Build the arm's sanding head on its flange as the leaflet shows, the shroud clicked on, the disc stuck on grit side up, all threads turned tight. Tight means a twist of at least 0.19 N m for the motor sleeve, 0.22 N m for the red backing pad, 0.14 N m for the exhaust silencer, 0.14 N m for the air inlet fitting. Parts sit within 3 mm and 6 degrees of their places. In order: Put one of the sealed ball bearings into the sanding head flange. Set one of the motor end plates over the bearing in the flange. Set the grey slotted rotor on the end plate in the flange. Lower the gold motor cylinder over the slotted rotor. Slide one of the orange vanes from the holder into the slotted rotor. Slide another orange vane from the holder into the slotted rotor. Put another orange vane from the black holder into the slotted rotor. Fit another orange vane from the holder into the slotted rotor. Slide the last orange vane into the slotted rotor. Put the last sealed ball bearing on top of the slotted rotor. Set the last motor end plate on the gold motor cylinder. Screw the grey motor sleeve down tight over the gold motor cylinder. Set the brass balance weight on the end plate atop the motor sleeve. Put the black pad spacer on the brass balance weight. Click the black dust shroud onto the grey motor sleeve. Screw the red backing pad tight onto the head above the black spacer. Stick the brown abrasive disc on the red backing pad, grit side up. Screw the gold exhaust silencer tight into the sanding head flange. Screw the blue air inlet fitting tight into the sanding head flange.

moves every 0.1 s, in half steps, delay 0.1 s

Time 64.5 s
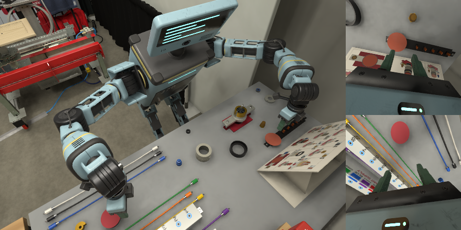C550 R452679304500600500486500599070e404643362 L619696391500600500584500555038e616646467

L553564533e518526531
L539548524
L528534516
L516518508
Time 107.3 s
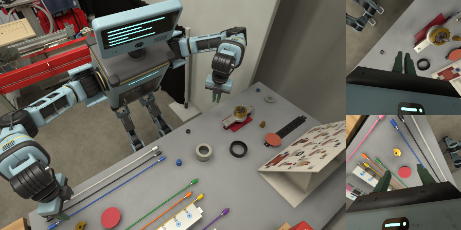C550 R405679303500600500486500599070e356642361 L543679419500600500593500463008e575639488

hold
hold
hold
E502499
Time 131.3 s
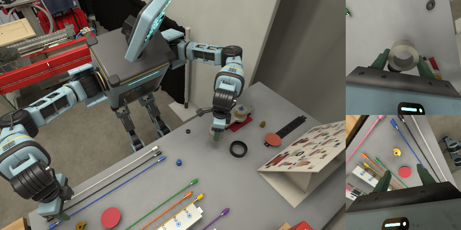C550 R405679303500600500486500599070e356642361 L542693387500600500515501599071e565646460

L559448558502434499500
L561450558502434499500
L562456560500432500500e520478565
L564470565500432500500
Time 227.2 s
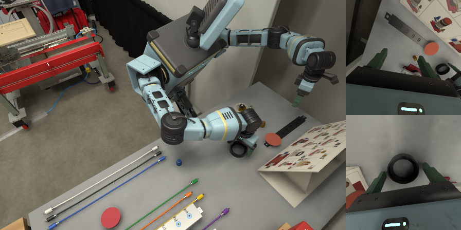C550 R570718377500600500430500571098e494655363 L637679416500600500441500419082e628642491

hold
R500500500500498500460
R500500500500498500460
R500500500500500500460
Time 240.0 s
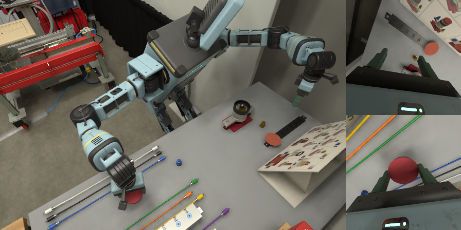C550 R454706323500600499404500472074e405660382 L637679416500600500441500419082e628642491

R583480564502470500500
R583482566502470500500
R581482564502472500500
R580480563500472500500
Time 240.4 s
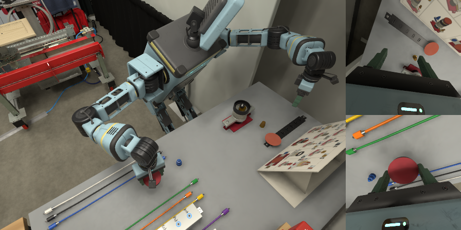C550 R472701337500600500413500451074e408660379 L637679416500600500441500419082e628642491

R583480564500470500500
R583480564502470498500e545492467 Le498500500
R581482564502470498500
R581480564500472500500
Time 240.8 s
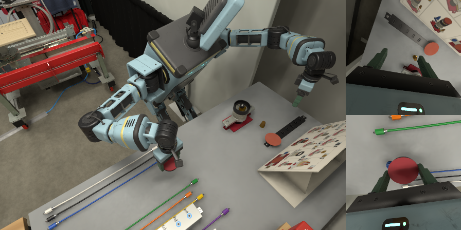C550 R488698350500600500424500435074e416660372 L637679416500600500441500419082e628642491

R581482564502472500500
R582480562502470500500
R580480563500470500500
R581480564500472500500e587480471
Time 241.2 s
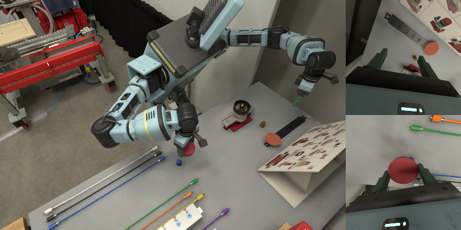C550 R509693366500600500443500418074e431658364 L637679416500600500441500419082e628642491

R581480564500472500500
R581480564500470500500
R581482564502470498500
R582480562502472498500e600480495
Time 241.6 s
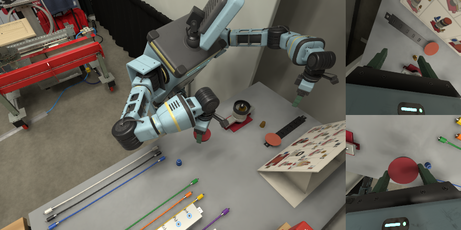C550 R526688380500600500463500407074e453654358 L637679416500600500441500419082e628642491

R581480564500472500500e600462507
R581480564500470500500e595454514
R581480564500470498500e596468520
R580484563500472498500e597478526
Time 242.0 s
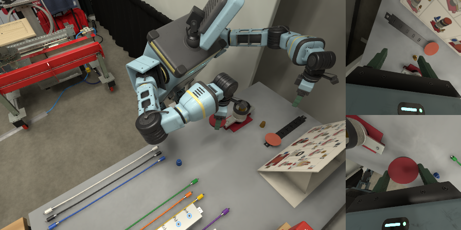C550 R542684393500600500482500402074e475647359 L637679416500600500441500419082e628641491

R583486564500472500500
R583488566500470500500
R581494564502470498500
R580494563502472498500
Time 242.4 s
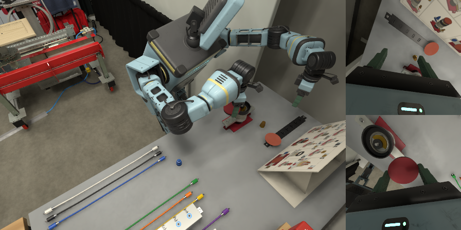C550 R563681409499600500507500400074e497643367 L637679416500600500441500419082e628641491

R576498561500474498500e579490553
R555508544500478498500
R532516525500484498500
R514512510500492500500
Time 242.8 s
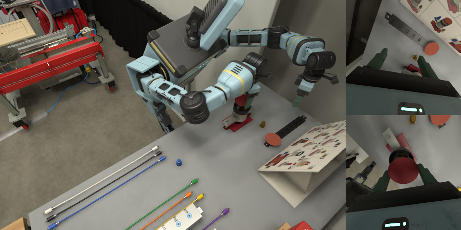C550 R577682421500600500525500403074e514642377 L637679416500600500441500419082e628642491

R505506503
hold
hold
hold
hold
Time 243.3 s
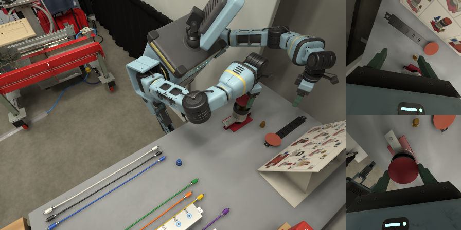C550 R578683422500600500527500404074e516643378 L637679416500600500441500419082e628642491

hold
hold
R500500498
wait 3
R500508500
R500518502
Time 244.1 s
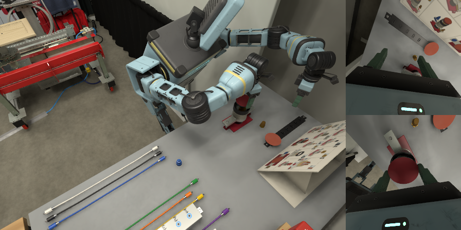C550 R578683421500600500527500404074e516643378 L637679416500600500441500419082e628642491

R500522502
R500518500
hold
hold
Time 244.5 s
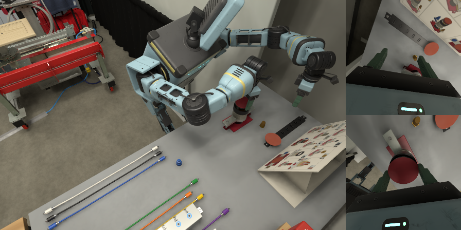C550 R578687422500600500527500404074e516645377 L637679416500600500441500419082e628642491

R498502500500544500500
R498502500500590500500
R498502500500606500500e494480501
R498500500500606500500
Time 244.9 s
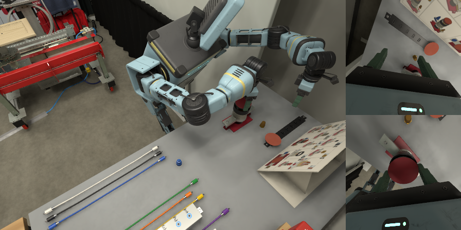C550 R578687422500600501495501400074e515645377 L637679416500600500441500419082e628642491

R498500500500606500500
R498500500500604500500
R498500500500606500500
R498500500500606500500
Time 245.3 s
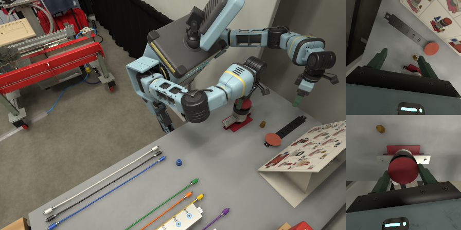C550 R578687422500600501424501434074e514641378 L637679416500600500441500419082e628642491

R498498500500606500500e495474505
R498498498500606500500
R498498498500608500500
R498498498500608500500
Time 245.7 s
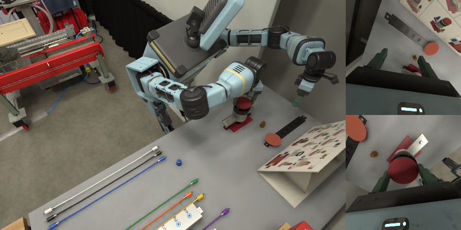C550 R578687422500600501400500509074e513637378 L637679416500600500441500419082e628642491

R498498500500606500500
R498496500500606500500e495472509
R498496500500606500500
R498496500500606500500
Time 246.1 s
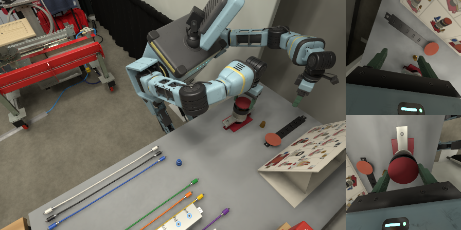C550 R578687422501600501438500578074e512632380 L637679416500600500441500419082e628642491

R498496500500604500500
R498494500500606500500e494470513
R498494500500606500500
R498494500500606500500
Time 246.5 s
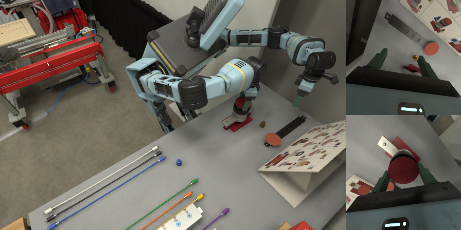C550 R578688422500600500503500600074e512627382 L637679416500600500441500419082e628642491

R498494500500606500500e494468515
R498494500502604500500
R498492500502606500500
R498492500502606500500e493466521
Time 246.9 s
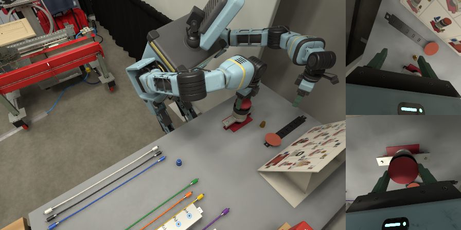C550 R578688422500600500581500559074e511621385 L637679416500600500441500419082e628641491

R498492500502608500500
R498492500500606500500
R498490500500604500500
R498490500500598500500
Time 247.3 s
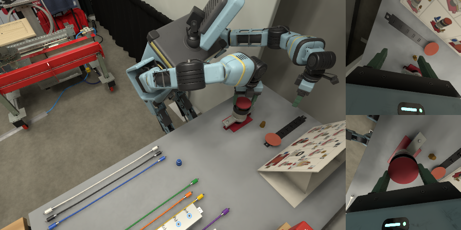C550 R578688422500600501598500482074e510614389 L637679416500600500441500419082e628642491

R498490500500560500500
R498490500500522500500
hold
hold
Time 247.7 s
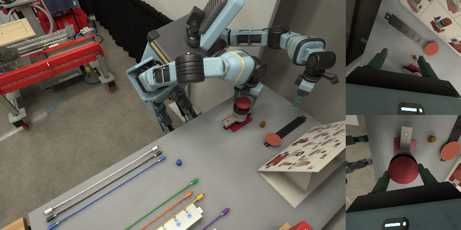C550 R578688422500600501580500440074e509611393 L637679416500600500441500419082e628642491

R498490500500500500512
hold
hold
hold
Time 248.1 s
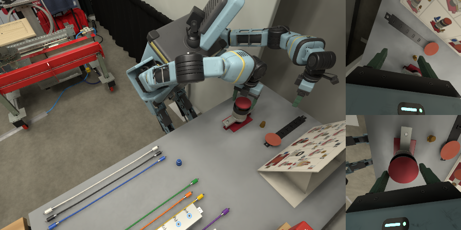C550 R578687422500600501579500439086e509610393 L637679416500600500441500419082e628642491

R502500500500492500500
R502502500500454500500e503526477
R500502500500416500500
R500502498500400500500
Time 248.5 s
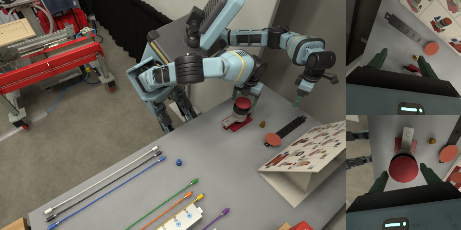C550 R578686422500600501588500452086e509613391 L637679416500600500441500419082e628642491

R500500500500394500500
R500502500500394500500
R500502500500396498500
R500500500500398498500
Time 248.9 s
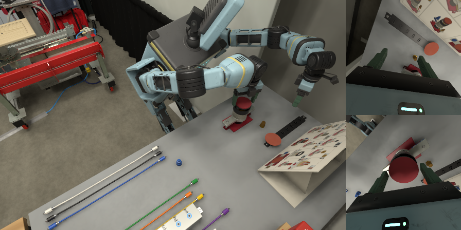C550 R578687422500600501598500519086e510620385 L637679416500600500441500419082e628642491

R500500500498396500500
R500502500498396500500
R500502500500394500500e504524489
R500500500500396500500
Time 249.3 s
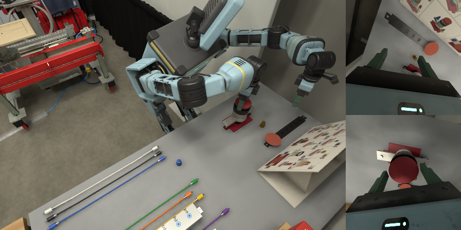C550 R578687422500600500546500589086e511627382 L637679416500600500441500419082e628642491

R500500500500398500500
R500502500500396500500
R500502500500396500500e503518493
R500502500500394500500e502508498
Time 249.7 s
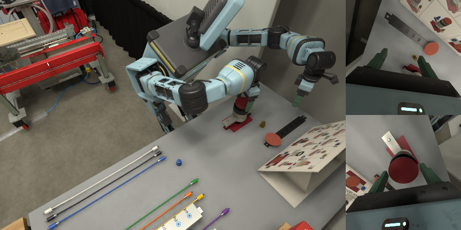C550 R578687422500600500469500595086e512632379 L637679416500600500441500419082e628642491

R500500500500396500500
R500500500500398500500e503516495
R500500500500394500500
R500500500500396500500
